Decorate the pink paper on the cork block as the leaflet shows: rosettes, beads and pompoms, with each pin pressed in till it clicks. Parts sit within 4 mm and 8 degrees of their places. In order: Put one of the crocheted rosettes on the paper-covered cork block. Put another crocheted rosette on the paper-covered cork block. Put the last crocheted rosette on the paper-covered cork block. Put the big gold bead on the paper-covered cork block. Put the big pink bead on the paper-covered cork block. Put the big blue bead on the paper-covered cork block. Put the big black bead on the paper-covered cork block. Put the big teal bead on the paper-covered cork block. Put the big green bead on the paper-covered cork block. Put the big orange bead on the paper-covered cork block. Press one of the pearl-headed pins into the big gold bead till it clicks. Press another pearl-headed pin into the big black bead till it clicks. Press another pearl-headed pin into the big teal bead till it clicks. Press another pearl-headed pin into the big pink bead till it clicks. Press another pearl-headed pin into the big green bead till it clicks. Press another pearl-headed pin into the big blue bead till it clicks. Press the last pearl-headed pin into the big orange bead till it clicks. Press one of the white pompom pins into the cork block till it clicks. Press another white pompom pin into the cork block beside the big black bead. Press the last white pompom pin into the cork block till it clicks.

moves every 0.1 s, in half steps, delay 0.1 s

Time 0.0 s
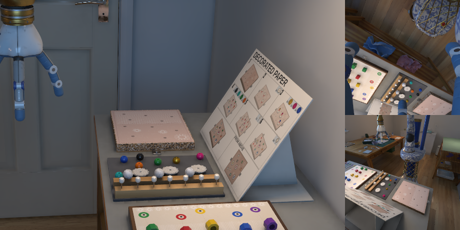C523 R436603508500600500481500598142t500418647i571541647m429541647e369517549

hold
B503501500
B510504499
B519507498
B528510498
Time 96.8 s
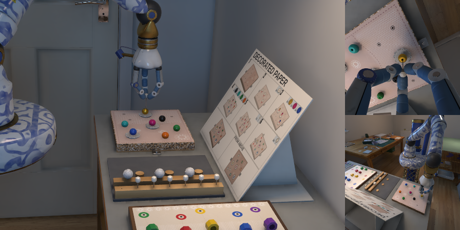C523 R493653660500600500577500564007t500490646i510506646m489506646e426550634

R502520499
R502520499
R502520499
R500520500
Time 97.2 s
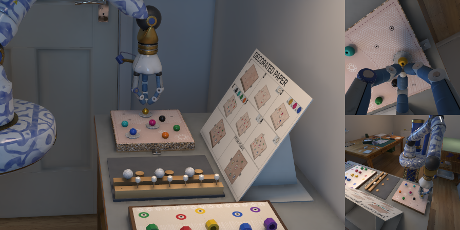C523 R493658660500600500577499564007t500490646i510506646m489506646e428552635

R500524500e501516511
R500528500
R500530500
R502526499
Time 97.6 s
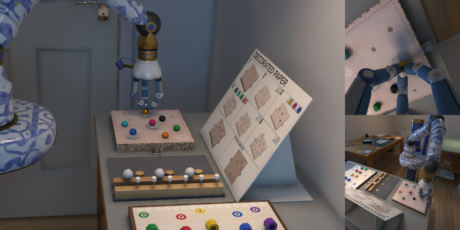C523 R493662660500600500577499564007t500490646i510506646m489506646e428554637

R500518500i482491489m517491490
R500518500
hold
hold
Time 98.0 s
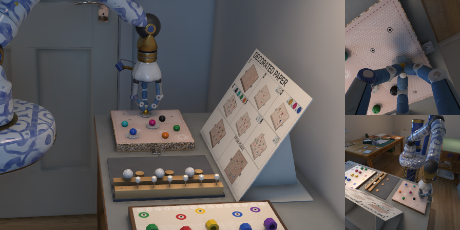C523 R493663660501600501577499564006t500490646i510506645m489507645e429555637

R500508500
R500500500t500510495i487492493m513492493
R502500499t500503499i495497498m505497498
Rt500499500i500500499m500500499
Ri501501500m499501500
Rt500499499i501501499m499501499
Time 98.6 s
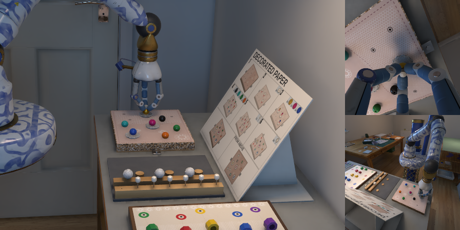C523 R493662660500600501577499564009t500489646i511506646m488507646e429555637

Rt500499500m499501500
Rt500499500
R500500500t500499500
R500498500t500498499i502501500m498501500
R500486500i502502500m499500500
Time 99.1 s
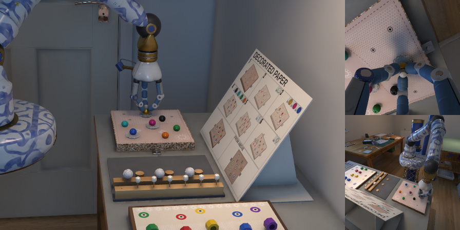C523 R493663660500600500577499564012t500487646i512507645m487508645e429555637

R500472500
R498462496t500497500
R501458488t500497501i501501501m499501501
R500466462t500497501i501500501m498501501
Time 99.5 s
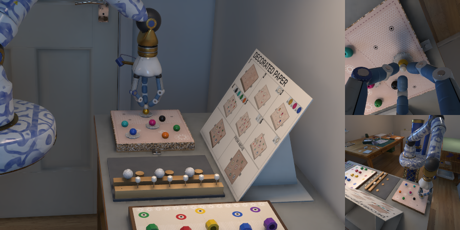C523 R493658660500600501577499564016t500485645i514509645m486508645e428552636

R500476432t500498501
R498488408e501466468
R498494394i501500500e503466464
R498498390498500501500e509468461
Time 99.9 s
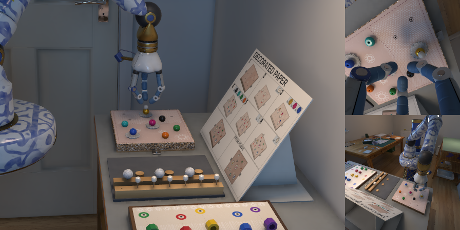C523 R493652647501600501577499564019t500482646i515509646m485509646e427545629

R499500387e514472458
R498500390e516476457
R498500390e517478455
R497500388e519480456
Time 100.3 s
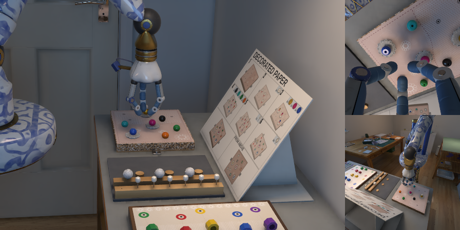C523 R493652624500600501577499564020t500482646i516509646m484509646e429538620

R500500389e520484457
R500500389e522488456
R498500390e523490454
R498500390e526492455
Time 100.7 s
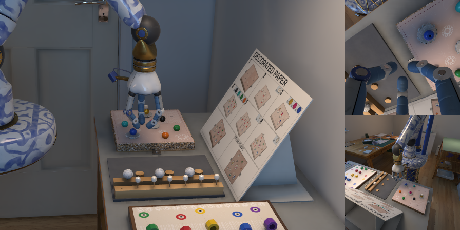C523 R493652600500600500577499564020t500482646i516509646m484509646e433534610

R500500389e526496455
R500500389e527498454
R498500390e527502454
R499502392e530504454
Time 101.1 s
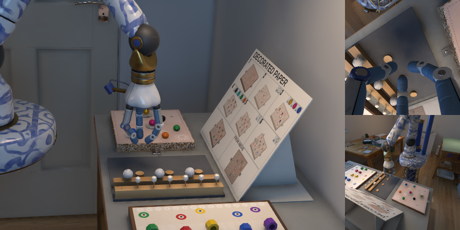C523 R493652576500600500577500564020t500482646i516509646m484509646e439533600

R500504394e532508453
R500506398e532510453
R499510410e531514456
R500516436e526514468
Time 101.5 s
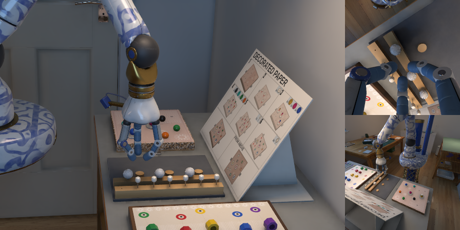C523 R493653554500600500577500564020t500482646i516509646m484509646e446534589

R499518464e520512482
R500510487
hold
hold
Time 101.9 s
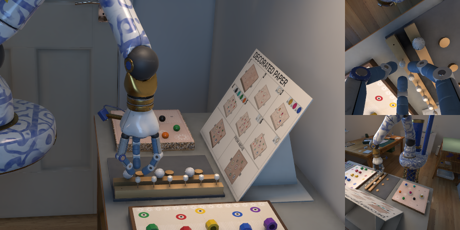C523 R493656544500600500577500564020t500482646i516509646m484509646e450537585

R500506500500498500500
R500514500
R502522499
R500526500
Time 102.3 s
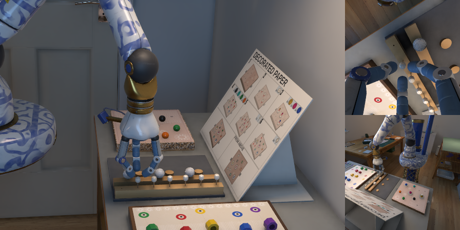C523 R493658544500600500577500564020t500482646i516509646m484509646e451537584

R500522500
R500514500
R500508500
hold
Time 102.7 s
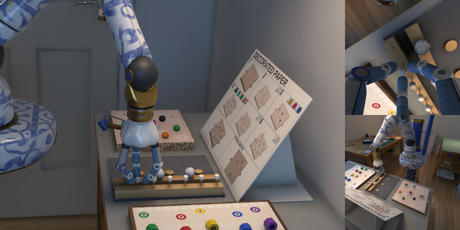C523 R493662544500600500577500564020t500482646i516509646m484509646e453540583

hold
Rt500502500i498499500m502499500
Rt500504500i496498500m504498500
Rt500504500
Rt500504500i496498500m504498500
Rt500504500i496498500m504498500
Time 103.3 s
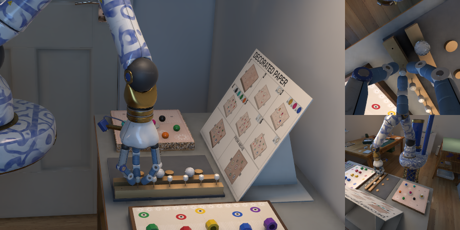C523 R493663544500600500577500564014t500485646i513508646m487508646e454540583

Rt500504500i496498500m504498500
Rt500502499i497498498m503498498
Rt500507496i490494494m510494494
Rt500512493i483491489m516490489
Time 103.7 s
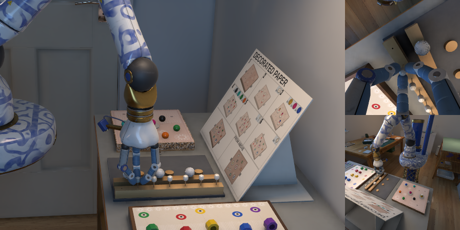C523 R493663544500600500577500564010t500487647i511506647m489507647e454540583

Rt500514492i482490488m518490488
hold
hold
R500498500
R500486500
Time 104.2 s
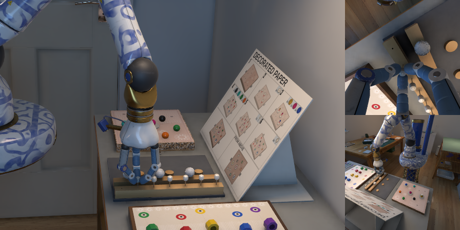C523 R493663544500600500577500564007t500489646i510506646m490506646e454540583

R500468500
R500446500
R500432504
R503440528
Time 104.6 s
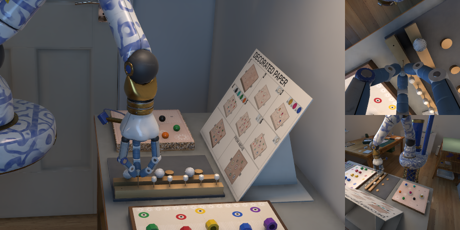C523 R493656544500600500577500564007t500489646i510506646m490506646e450537584

R507458555e465482537
R511478585
R515492603
R514500611
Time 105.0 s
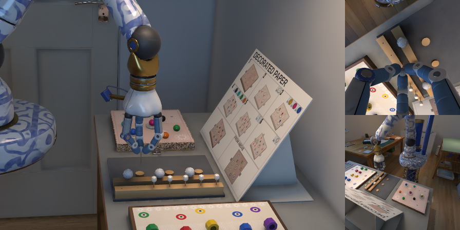C523 R494647555500600500577500564007t500489646i510506646m490506646e442532591

R515500612
R516500614e483508552
R516500614e484512554
R516500614e486514551
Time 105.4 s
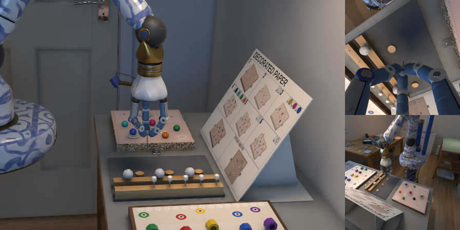C523 R497647579500600499577500564007t500489646i510506646m490506646e437532601

R516500614
R516500614
R516500614
R515498612
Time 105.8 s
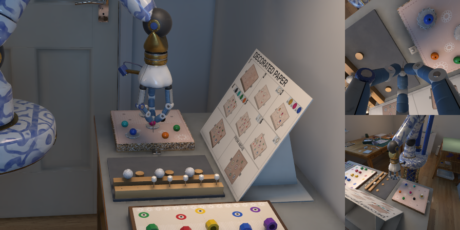C523 R500647603500600499577500564007t500489646i510506646m490506646e435536612

R515500612e492530549
R515500612
R516500614
R515500608
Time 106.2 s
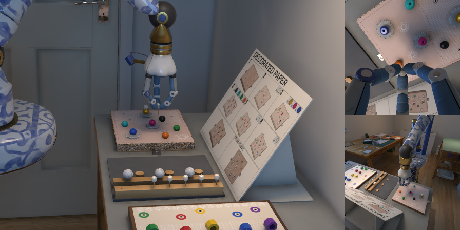C523 R503647628500600499577500564007t500489646i510506646m490506646e433542622

R514500597
R509500572
R508502544
R504502520
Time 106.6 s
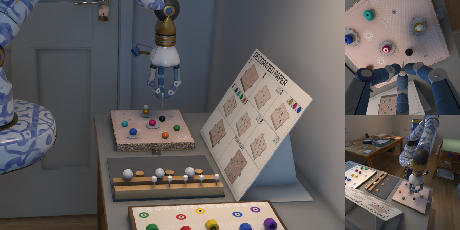C523 R505647648500600499576501564007t500489646i510506646m490506646e434549629

hold
hold
hold
R499510498498500501500
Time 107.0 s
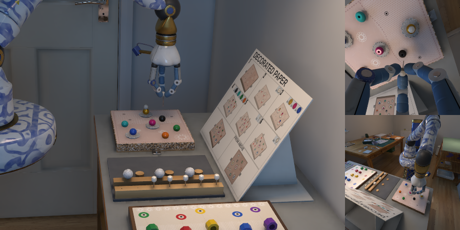C523 R506647651500600500576500564007t500489646i510506646m490506646e435550630

R500522500495500503500
R500530500495500503500e508526519
R499528498
R499524498
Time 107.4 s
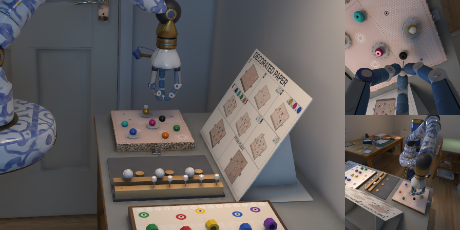C523 R506651651498600497576503564007t500489646i510506646m490506646e436554632

R501522497
R500520500
R498520501
R500522500
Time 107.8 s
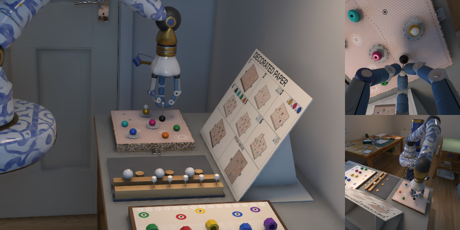C523 R506656650498600497576503564007t500489646i510506646m490506646e437556633

R502524499
R500528500
R500530500
R500532500
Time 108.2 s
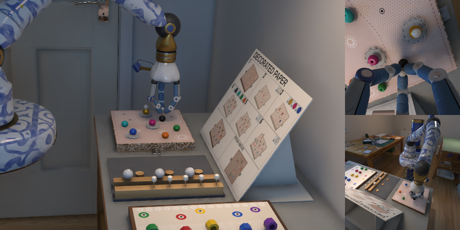C523 R506661651499600497576503564007t500489645i510506645m490506646e438558634

R500530500
hold
R499516498
hold
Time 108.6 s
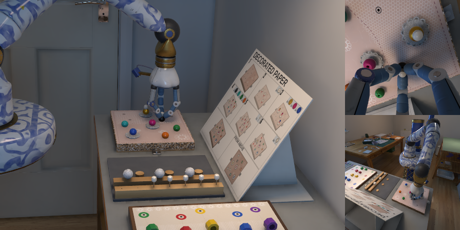C523 R506664651499600498576502564006t500489645i510505645m490506645e439560634

hold
R499506498
R499500498t500510496i487493493m513492493
R500500500t500503499i495497498m505497498
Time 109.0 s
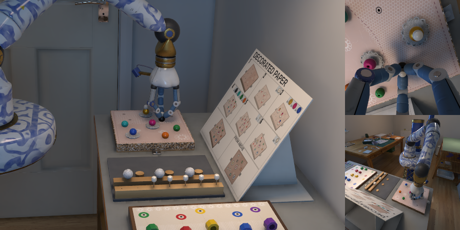C523 R506664651499600498576503564007t500489645i510505645m490506645e439560634

Rt500499500i500500499m500500499
Ri501500499m499500499
Rt500499499i501500499m499500499
hold
R499498498t500498499i502501500m499501500
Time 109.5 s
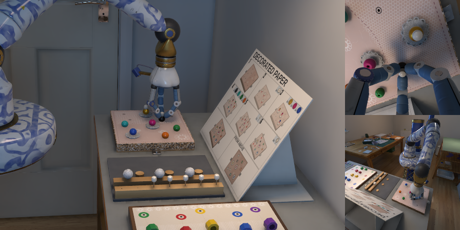C523 R506664651498600497576503564011t500486645i512506645m488507645e439560634

R501486497t500498500m499501500
R501472497m499501500
R500462496m499501500
R499458489t500498501i501501501m498501501
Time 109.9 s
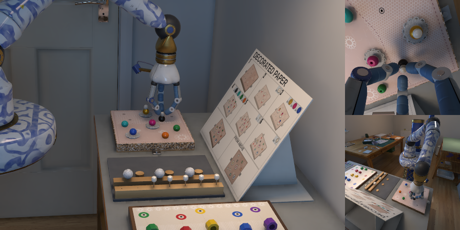C523 R506660650499600497576503564014t500485645i514507645m487508645e438558633

R498466462i502502501m498501501e488474486
R495476432t500498501m498501501
R496486407t500498501m498501501
R495492394i501501501
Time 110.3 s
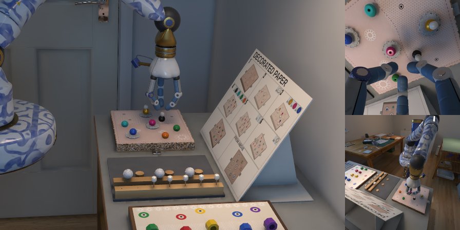C523 R505654640499600498576502564018t500483646i515509646m485509646e436552630

R495498389500500500500
R495500389e510472460
R494500387500500500500e513476461
R495500389e516478457
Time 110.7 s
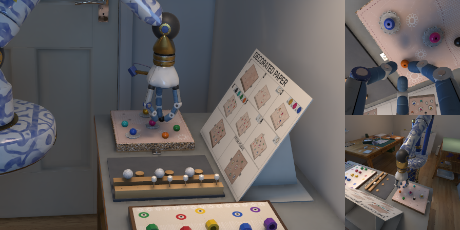C523 R505653617499600498576502564021t500482647i516509647m484509647e438544621

R495500389500500500500e517482455
R495500389
R495500389500500500500
R495500389
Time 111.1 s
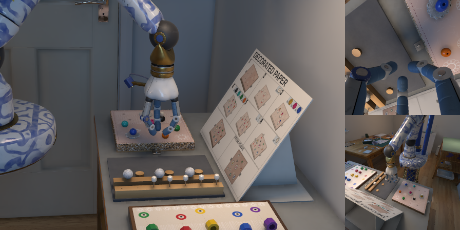C523 R504654593499600499576501564021t500482647i516509647m484509647e442540611

R495500389500500500500
R495498389e522496452
R493500390e523500454
R495502394500500500500e525504450
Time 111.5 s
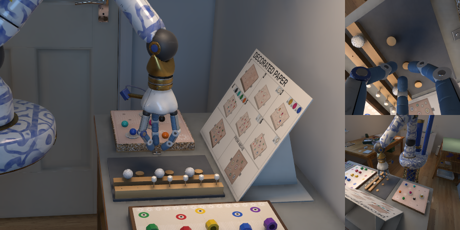C523 R503653569500600500576501565021t500482647i516509647m484509647e447538599

R496504400e525506450
R496508409499500498500e525508453
R496512434499500498500e521510466
R499512460
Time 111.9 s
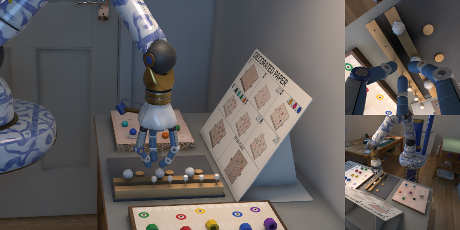C523 R502655549500600500576500565021t500482647i516509647m484509647e452539588

R500508484
hold
hold
hold
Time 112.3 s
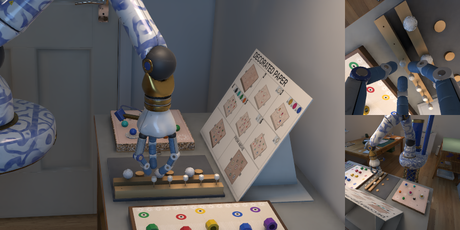C523 R502656546500600500576500565021t500482647i516509647m484509647e454541586

hold
R500506500
R500514500
R500522500
R498526501
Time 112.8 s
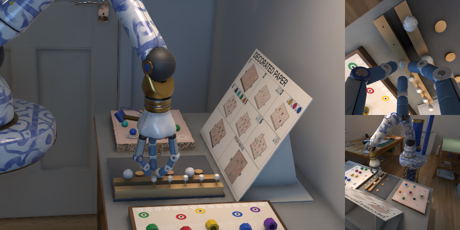C523 R502658546500600500576500565021t500482647i516509647m484509647e455541585

R498522501
R500516500
hold
R500504500
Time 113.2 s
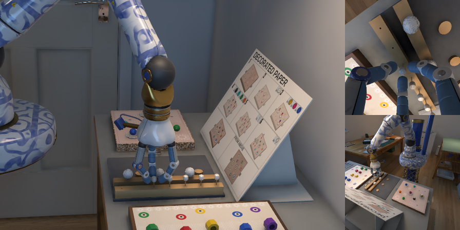C523 R502662546500600500576500565021t500482647i516509647m484509647e457543585

hold
Rt500505500i496497500m504497500
hold
Rt500505500i495497500m505497500
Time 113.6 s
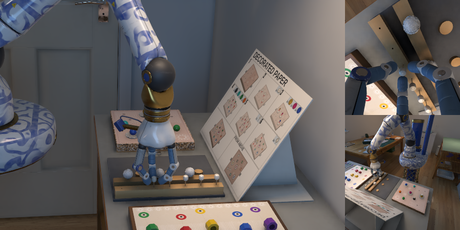C523 R502663546500600500576500565020t500482647i516509647m485509647e457544585

Rt500505500i495497500m505497500
Rt500505500i495497500m505497500
Rt500503499i496498498m504498498
Rt500508495i489494493m511494493
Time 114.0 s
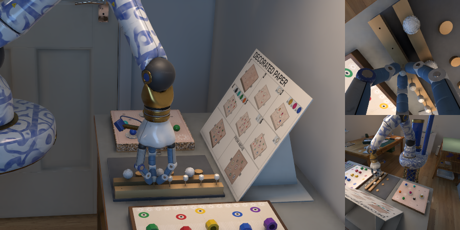C523 R502663546500600500576500565010t500488647i512506648m489506648e457544585

Rt500513491i482490487m518490487
Rt500515491i481489487m519489487
Rt500514492
R500492500i482490488
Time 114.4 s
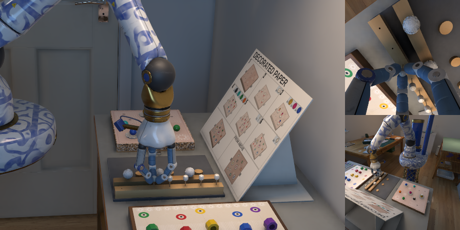C523 R502663546500600500576500565007t500489646i510506646m490506646e457544585

R500478500
R500458500
R500438500
R496434514
